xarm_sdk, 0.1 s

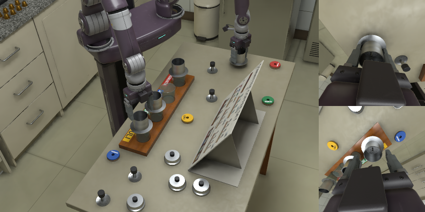R 407 -222 168, 0 0 -100, -2 -100 0, 78. L 279 435 44, 0 0 -100, 0 -100 0, 60. Base. Camera 1329 -721 1137, -62 40 -67, 59 81 -7
right.set_servo_cartesian([406.6, -222.3, 168.0, 179.7, -0.2, -1.0])
right.set_gripper_position(706)
left.set_servo_cartesian([279.4, 435.1, 44.2, 179.9, 0.0, 0.1])
left.set_gripper_position(544)
base.move(0.0, 0.0, 0.0)

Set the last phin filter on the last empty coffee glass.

right.set_servo_cartesian([436.3, -198.0, 181.3, 179.7, 0.1, -3.8])
right.set_gripper_position(689)
left.set_servo_cartesian([292.1, 399.4, 67.7, 179.7, 0.1, 0.1])
left.set_gripper_position(435)
base.move(0.0, 0.2, 0.0)
